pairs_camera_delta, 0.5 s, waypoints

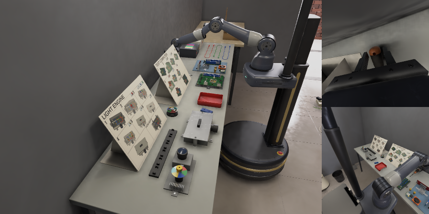R 78 -298 1882, -20 92 33, 30 -26 92, 44. Base. Camera 771, -2 -85 -53

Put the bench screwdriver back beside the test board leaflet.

position x=+16 y=-61 z=-23 rotation rx=+0.5 ry=+0.1 rz=+0.4 | base forward=+0 left=+0 turn_left=+0.0
